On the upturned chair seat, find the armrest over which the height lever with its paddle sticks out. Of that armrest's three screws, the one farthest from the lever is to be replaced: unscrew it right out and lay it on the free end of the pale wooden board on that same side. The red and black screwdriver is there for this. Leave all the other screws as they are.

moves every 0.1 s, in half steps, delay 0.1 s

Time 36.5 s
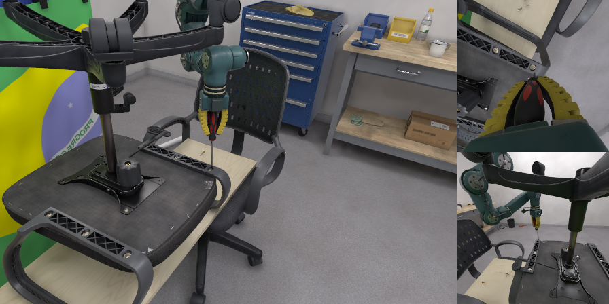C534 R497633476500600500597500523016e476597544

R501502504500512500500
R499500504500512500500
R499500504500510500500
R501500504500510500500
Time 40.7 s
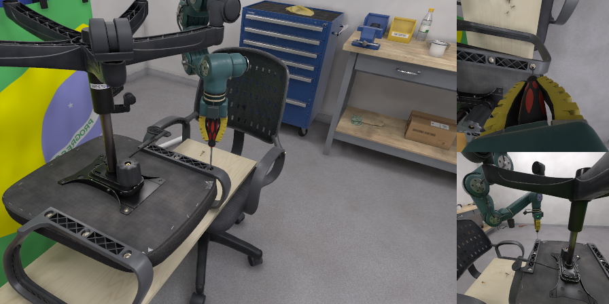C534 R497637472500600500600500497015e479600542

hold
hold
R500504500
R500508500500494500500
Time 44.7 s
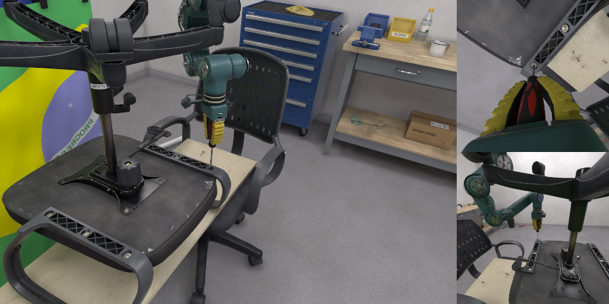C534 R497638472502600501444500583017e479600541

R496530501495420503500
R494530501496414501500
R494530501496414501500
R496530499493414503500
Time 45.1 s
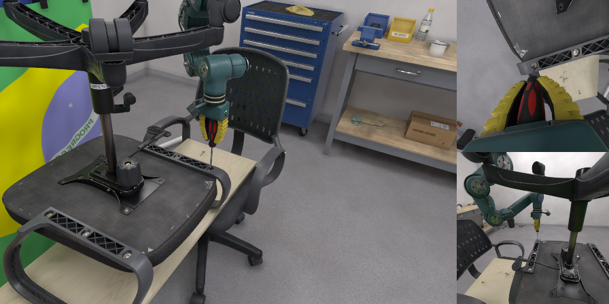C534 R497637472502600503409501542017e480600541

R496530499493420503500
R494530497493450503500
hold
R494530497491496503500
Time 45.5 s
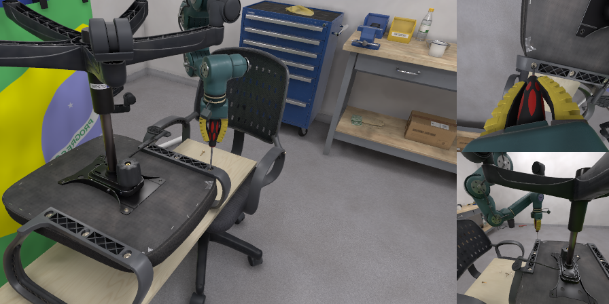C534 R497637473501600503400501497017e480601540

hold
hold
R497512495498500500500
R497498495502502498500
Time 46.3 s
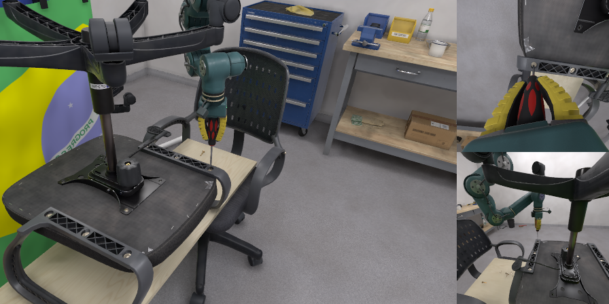C534 R497636472503600504402503521017e480599541

R500500500500612500500
R500500500500614500500
R500500500500616500500
R500502500500616500500
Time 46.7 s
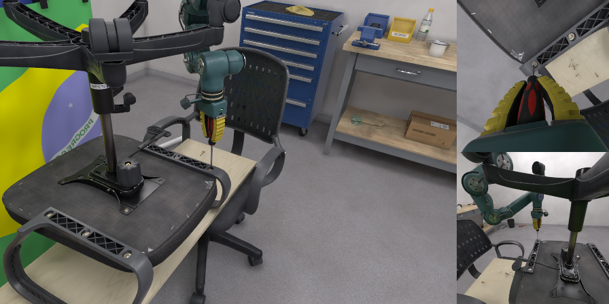C534 R497636472505600500453502588017e479598543

R500500500500616500500e493504507
R500500500500616500500
R500500500500616500500
R500500500500616500500
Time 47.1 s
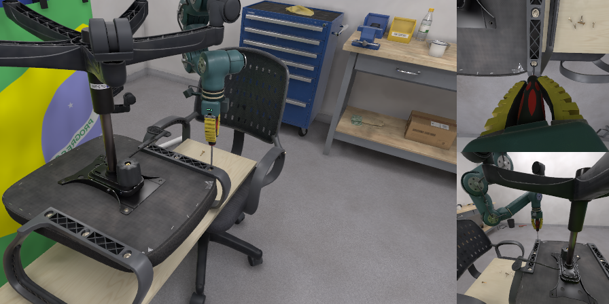C534 R497636472503600496528503596017e478598544

R500502500500616498500
R500502500500616498500
R500500500500616500500
R500500500500616500500
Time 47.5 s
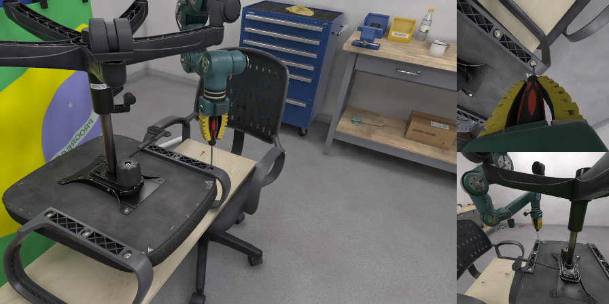C534 R497636472499600495596503528017e476599544

R500500500500616500500
R498500500500616500500
R500500498500616500500
R500500500500616498500
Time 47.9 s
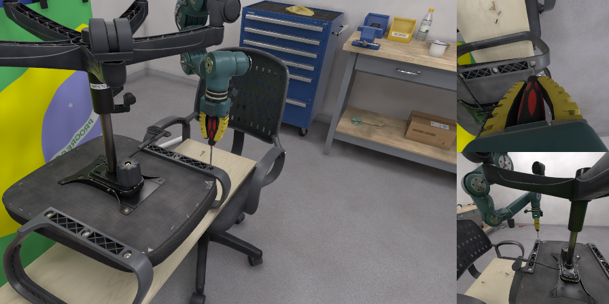C534 R497636472495600498582503443017e477599541

R500500500500616500500
R500500500500616500500e507496493
R500500500500616500500
R500500500500608500500
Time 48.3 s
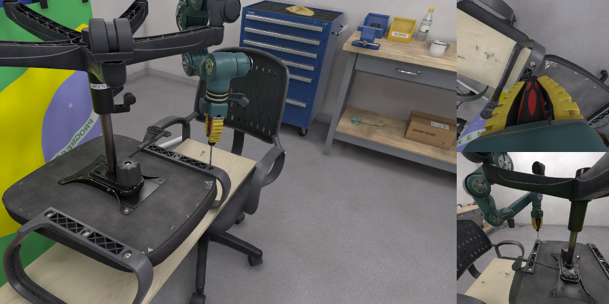C534 R497636472496600502508503400017e479599540

R500500500500568500500
R500498500500524500500
hold
hold
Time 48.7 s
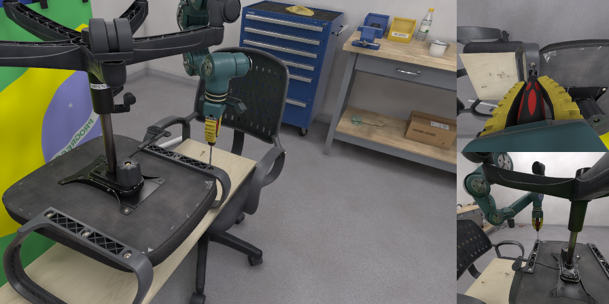C534 R497636472496600504478503403017e479599539

R502510498502492500500
R502520498506478499500
R502514498504440499500
R502512502502402498500
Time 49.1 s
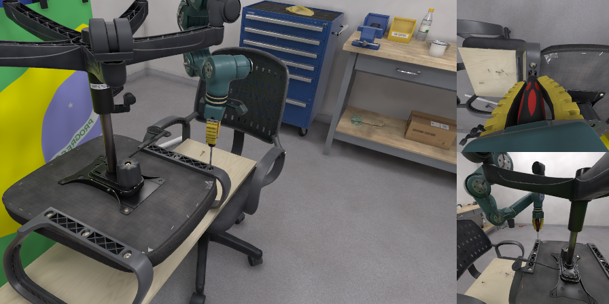C534 R497637472495600506500506400017e480599538

R499512504500386498500
R499512504500382498500
R498512502500382500500
R498512502500382500500
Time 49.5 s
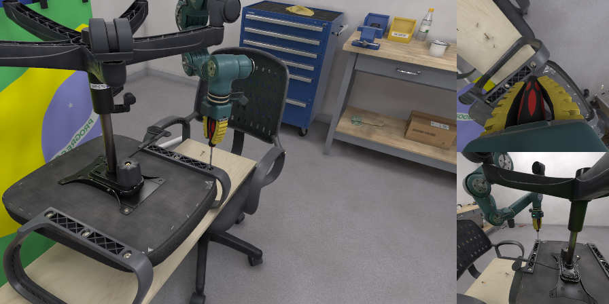C534 R497637472493600501569505428017e478599539

R500512502500382500500
R500512502500382500500
R500506502500382500500
R500506502500382500500
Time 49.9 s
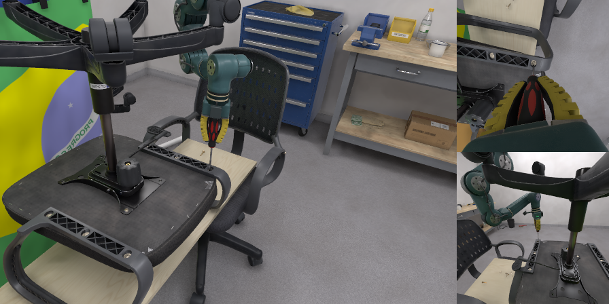C534 R497637472495600494598506519017e475598543

R500506500500382500500
R500506500502382498500
R502506500500382500500
R502506502500382500500
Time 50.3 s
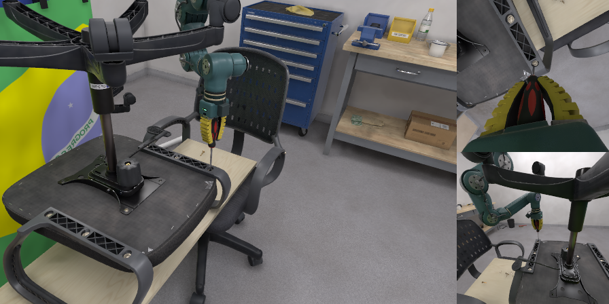C534 R497637472501600493547506588017e476597545

R502506502500382498500
R502506502500382498500
R502506502500382500500
R502506502500382500500
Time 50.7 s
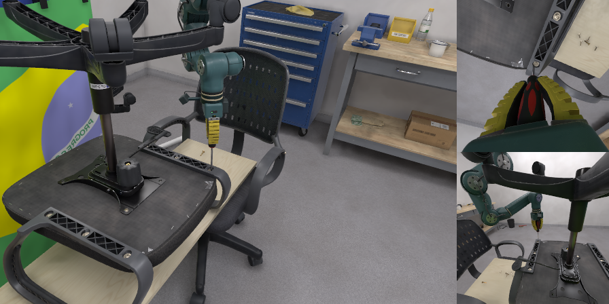C534 R497637472506600496461506592017e478598545

R502506502502382500500
R502506502502382500500
R499506504502382498500
R499506504502392498500e509514485
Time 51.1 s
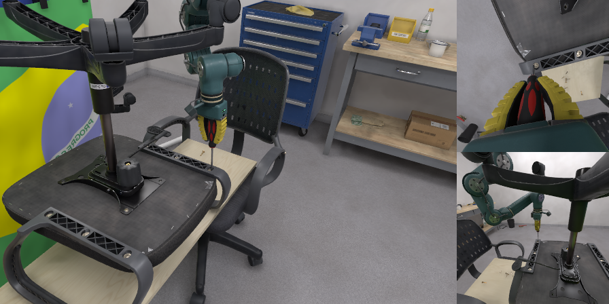C534 R497637471506600502404505527017e481599542

R499498504502442500500
R501492504502500500500
R499492504500556500500e496490510
R500496500500596498500e495490515
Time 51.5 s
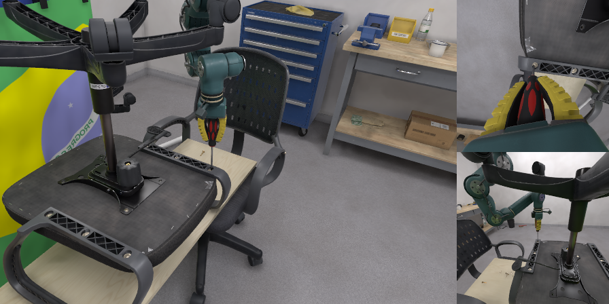C534 R497636472506600503402505521017e481600541

R500500498500612500500
R500500500500616500500
R500498500500616500500
R500500500500616500500
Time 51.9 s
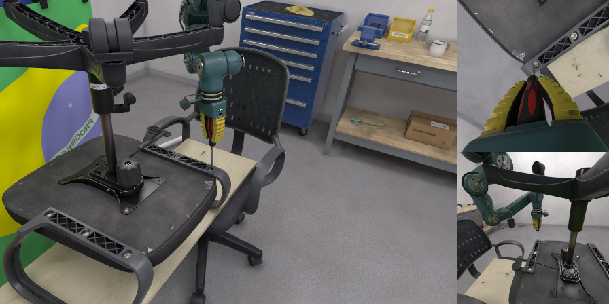C534 R497636472507600498444506583017e479599544

R500500500500616500500
R500500500500616500500
R500500500500616500500
R500500500500616500500
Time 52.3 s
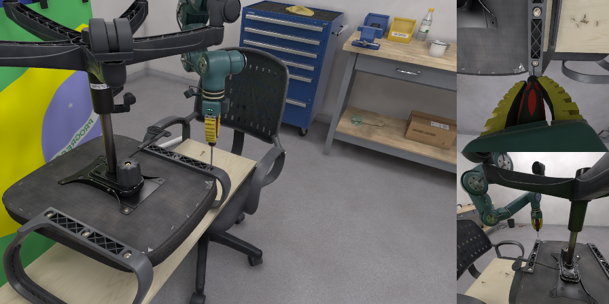C534 R497636472502600493539506592017e476598545

R500500500500616500500
R500500500500616500500
R500500500500616500500
R500500500500616498500
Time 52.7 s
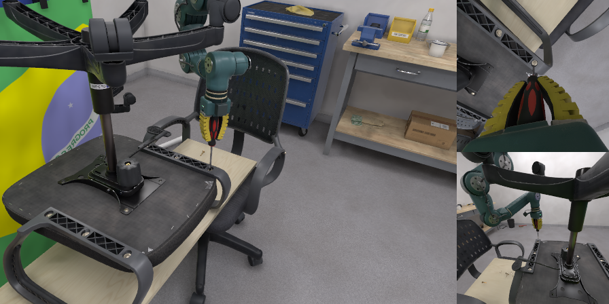C534 R497636472496600494592506538017e475598544

R500500500500616500500
R500500500500616500500
R500498498500616500500
R500498500500616500500
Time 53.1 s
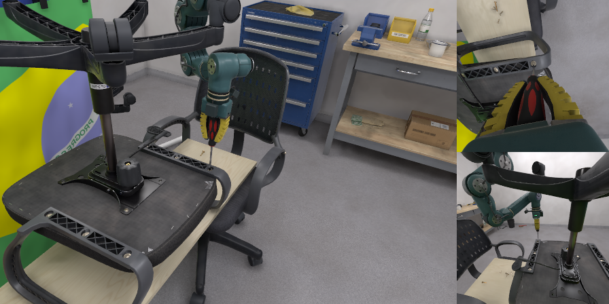C534 R497636472493600499588505453017e477600541

R500498500500616500500
R500500500500616500500
R500500500500616500500
R500500500500608500500
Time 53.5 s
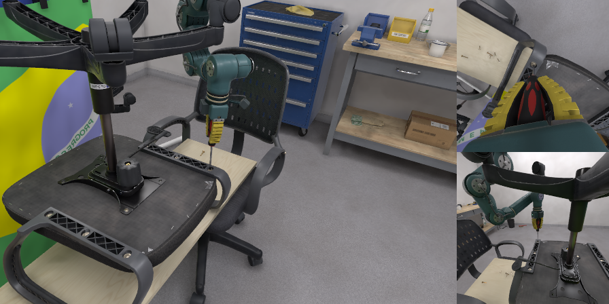C534 R497636472495600506508506400017e480598538

R500500502498568500500
Re499488504
R500498500500502500500
hold
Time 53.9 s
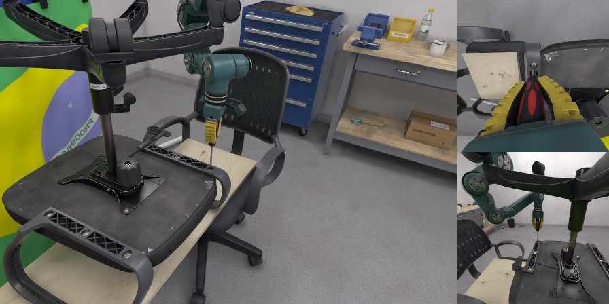C534 R497636472497600506478505403017e480597539

R500502498
R500508500500494500500
R500512500500478500500
R500510500500440502500
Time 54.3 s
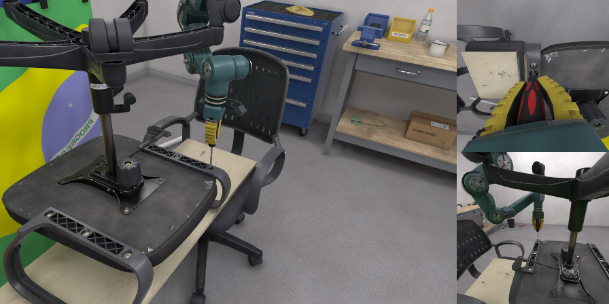C534 R497637472497600506485506401017e480597539

R500506500500404502500
R498506500500386500500
R498506500498382500500
R498506500498382502500
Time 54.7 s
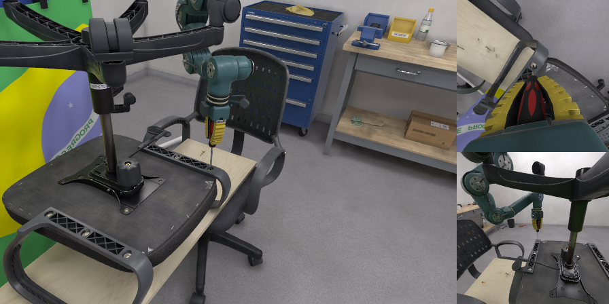C534 R497637472494600503560506421017e478597540

R496506497498382502500e486502514
R496506497496382501500
R497506495496382501500
R497506495496382501500
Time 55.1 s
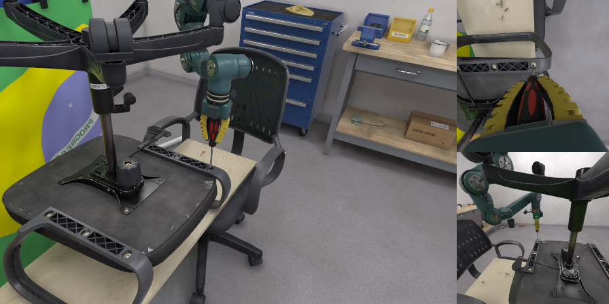C534 R497637473495600498600505497017e476597542

R499506494494382501500
R499506494494382499500
R499506492494382499500
R501506492494382499500
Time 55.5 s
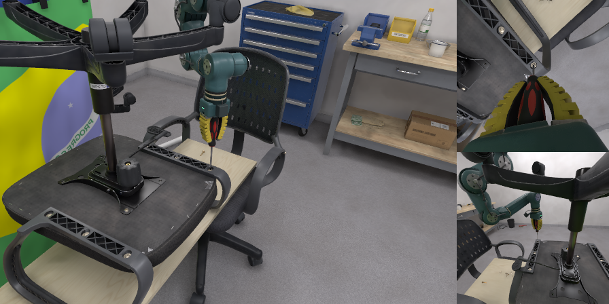C534 R497637473500600496565503576017e476596545

R501506492492382497500
R503506492492382497500
R505506493492382497500
R505506493495382495500
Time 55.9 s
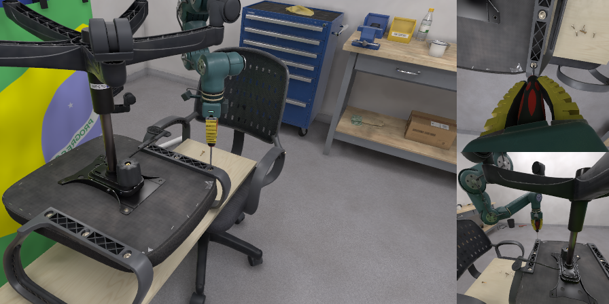C534 R497637473503600497493503600017e477596545

R505506493495382495500
R505506495495382495500
R505506497495380493500
R505506497497380493500
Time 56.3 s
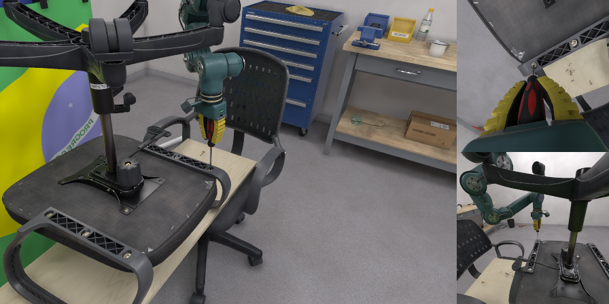C534 R496637472505600503412503548017e480598542

R507506497497392495500
R506498499499442496500
R504492499499500496500
R504492499497556495500
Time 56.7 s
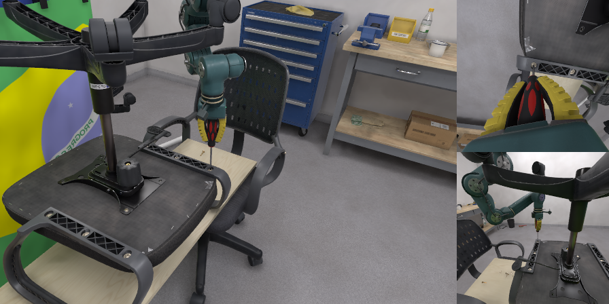C534 R497637472504600505400504506017e481598540

R504496499497596495500
R500500502500614498500
R500498500500616500500
R500498498500614500500
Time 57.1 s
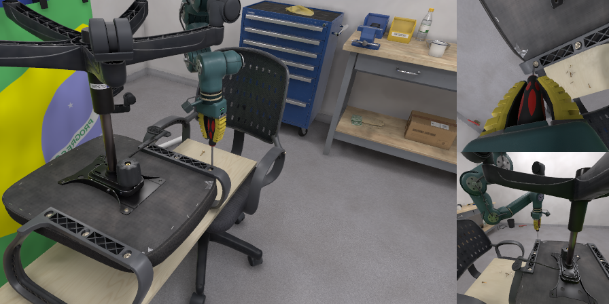C534 R497636472507600498435506576017e479597544

R500500500500616500500
R500500500500616500500
R500500500500616500500
R500500500500616498500
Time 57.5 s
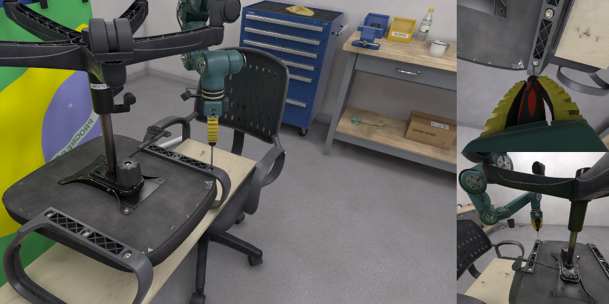C534 R497636472504600494507506600017e477597546

R500500500500616498500
R498500500502616500500
R500500500502616500500
R500500500500616500500
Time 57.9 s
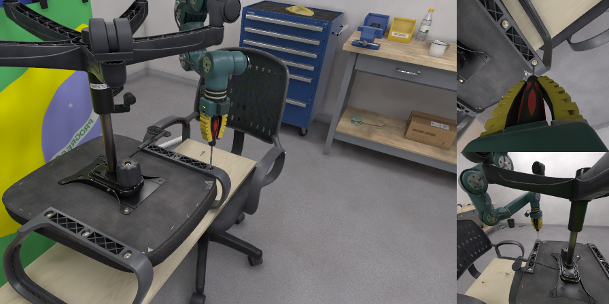C534 R497636472497600494587506548017e475597544

R500500500500616500500
R500500500500616500500
R500498500500616500500
R500500500500616500500
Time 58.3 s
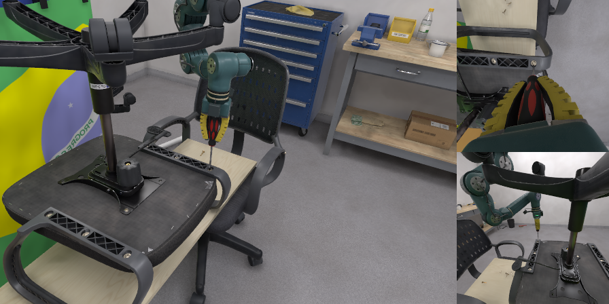C534 R497636472493600498593506463017e477599541

R500500500500616500500
R500498500500616500500e512492492
R500498500500616500500
R500500500500616500500
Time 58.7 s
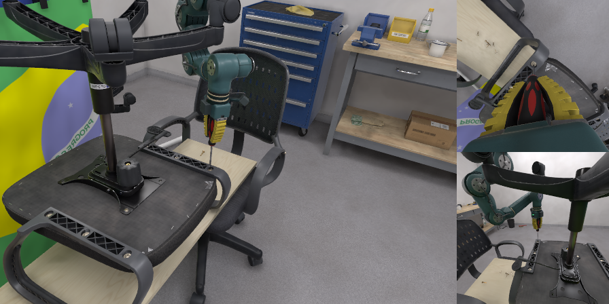C534 R497636472494600504529506405017e479598538

R500502500500608500500
R500500500500568500500
hold
hold
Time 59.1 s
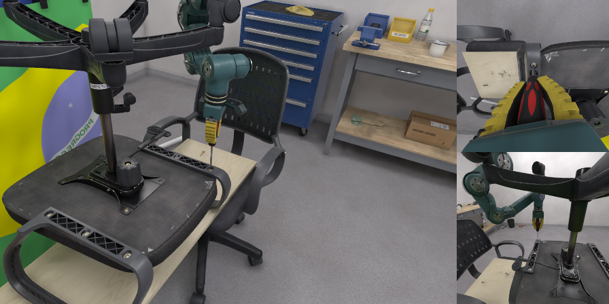C534 R497636472497600507478506403017e481597538

R500500500500500500500
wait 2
R500506500500492502500
R500514500500478502500
R500510500500440500500
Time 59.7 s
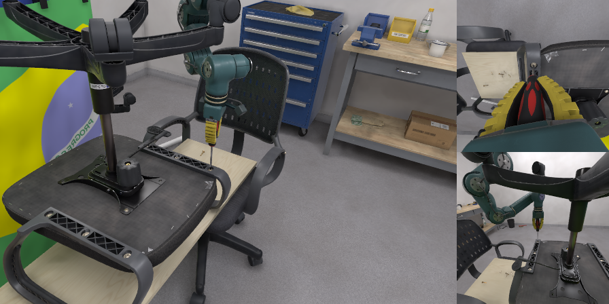C534 R497637472496600507482506402017e480598538

R500506502500404500500
R498506502498386500500
R498506500498382500500
R496506497498382502500
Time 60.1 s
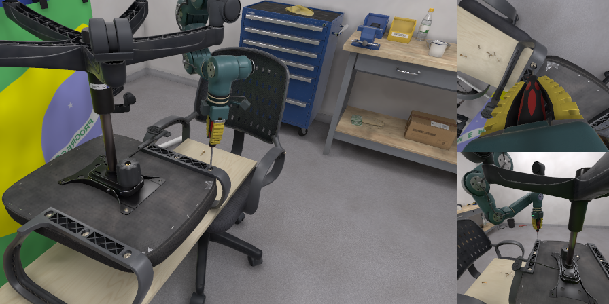C534 R497637472494600503551506414017e478597540

R496506497498382502500e486506514
R497506495496382501500
R497506495496382501500
R499506496494382501500
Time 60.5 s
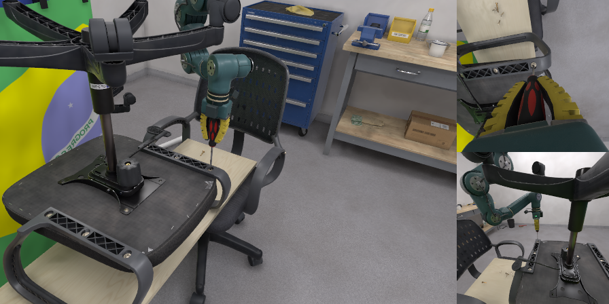C534 R497637473495600499597505475017e477598542

R499506494494382501500
R499506492494382501500
R499506492494382499500
R501506492494382497500
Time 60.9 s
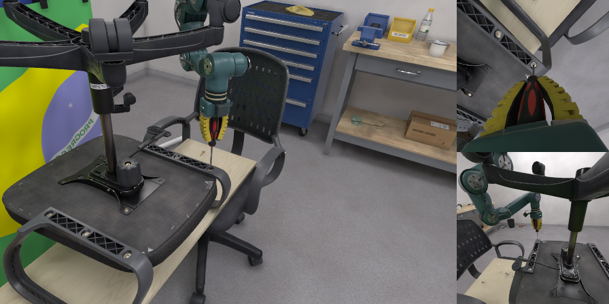C534 R497637473499600496573504568017e476597545

R503506492492382497500
R503506492492382497500
R503506492494382497500
R505506493495382495500
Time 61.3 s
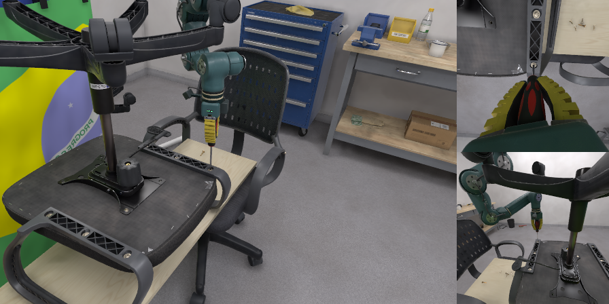C534 R496637473504600498493503600017e478597544

R505506495495382495500
R507506495495382495500
R507506495497382495500
R505506497497382493500
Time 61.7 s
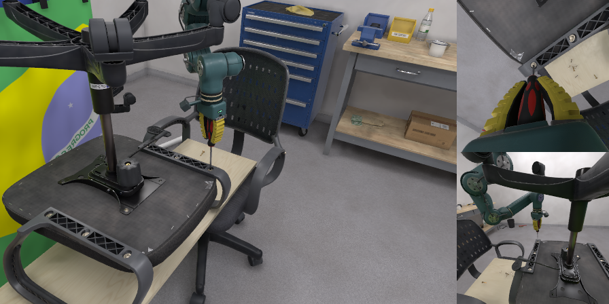C534 R497637472505600503418502557017e480598541

R504506499497392493500
R504500499499440494500
R504492499499498496500
R504492499499556496500
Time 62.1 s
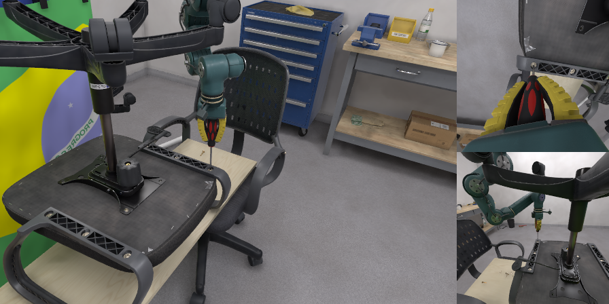C534 R496637472504600506400504502017e481599540

R504496499498598498500
R500498500498614500500
R500500500500614500500
R500500500500616500500
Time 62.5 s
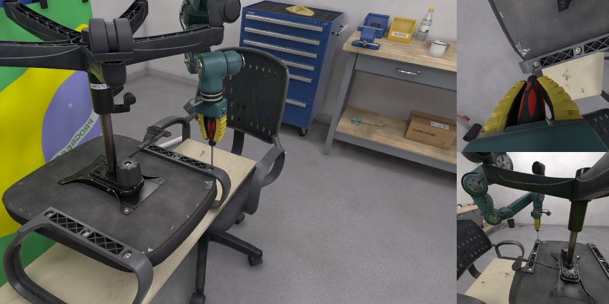C534 R497636472507600500427505568017e480598544

R500500498500616500500
R500500500500616500500
R500500500500616500500
R500500500500616500500
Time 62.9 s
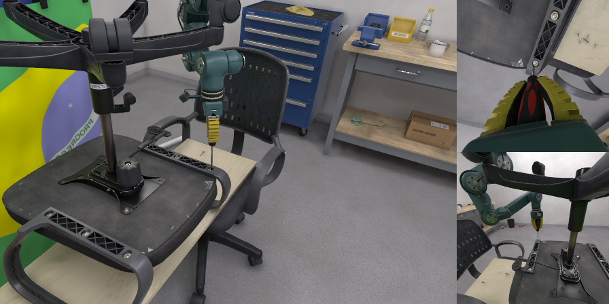C534 R497636472504600494507505600017e477597546

R500498500500616500500
R500498500500616500500
R500500500500616498500
R500500500500616500500
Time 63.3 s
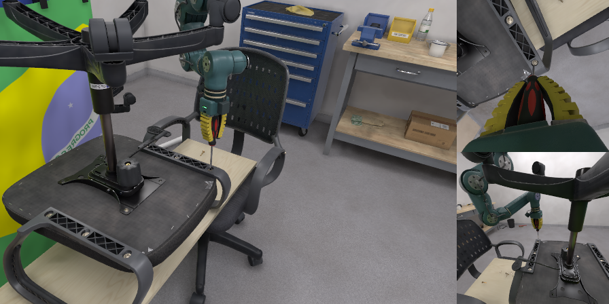C534 R497636472498600493582506558017e475598544

R500500500500616500500
R500500500500616500500
R500500500500616500500
R500500500500616500500
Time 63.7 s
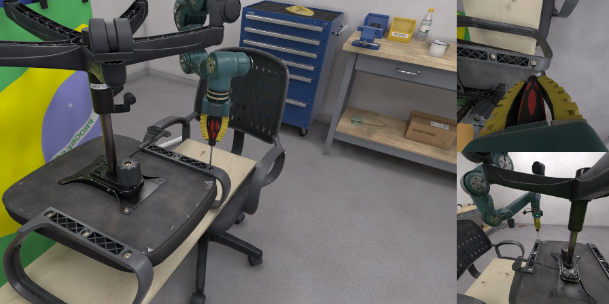C534 R497636472493600497596506473017e477599541

R500500500500616500500e512500488
R500498500500616500500
R500498500500616500500
R500500500500616500500
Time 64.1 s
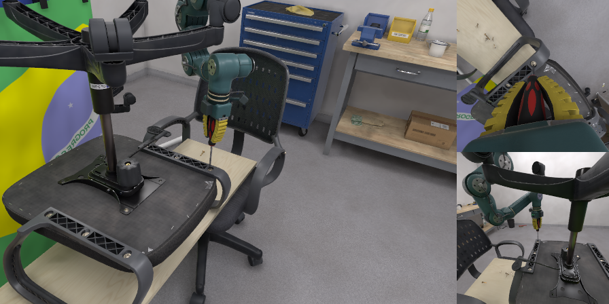C534 R497636472493600503540506408017e479598538

R500500500500608500500
R500500500498568500500
Re500488502
hold
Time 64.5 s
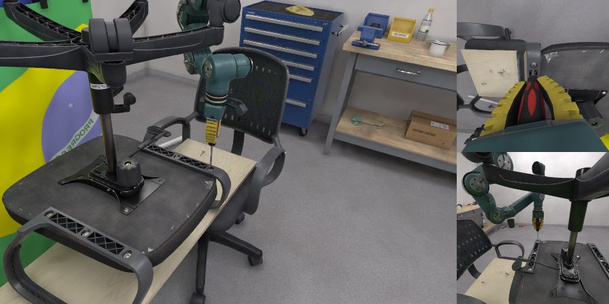C534 R497636472496600506479505402017e480597538

R502500500500500500500
hold
R500498500
hold
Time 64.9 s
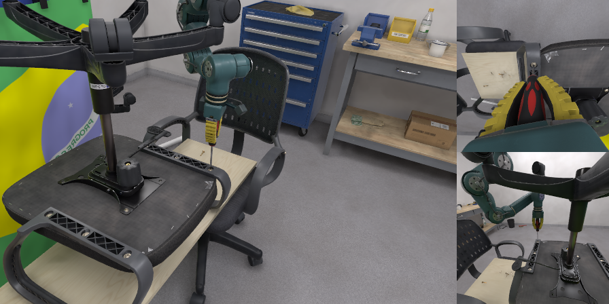C534 R497636472496600506477505403016e480597539

hold
R500508500500492500500
R500514500500478500500
R500510500500440502500
R500508500500402502500
